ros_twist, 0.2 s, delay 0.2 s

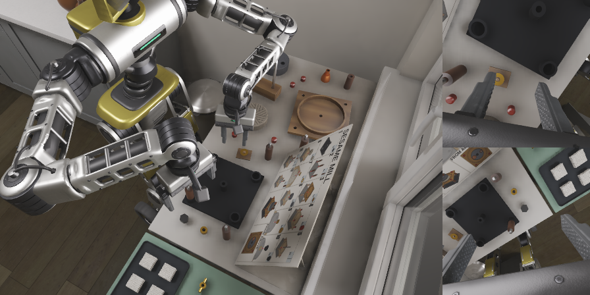R 429 -220 316, 0 0 -100, -18 -98 0, 110. L 354 41 136, 7 -14 -99, -88 -47 0, 52. Base. Camera 716 -427 1033, -36 40 -85, 78 62 -3

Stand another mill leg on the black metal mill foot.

right_twist: {linear: {x: 0.000, y: 0.000, z: 0.000}, angular: {x: 0.00, y: 0.00, z: 0.00}}
right_gripper: {position: 0.110}
left_twist: {linear: {x: 0.150, y: 0.176, z: -0.004}, angular: {x: 0.12, y: 0.07, z: 0.30}}
left_gripper: {position: 0.052}
cmd_vel: {linear: {x: 0.000, y: 0.000}, angular: {z: 0.00}}
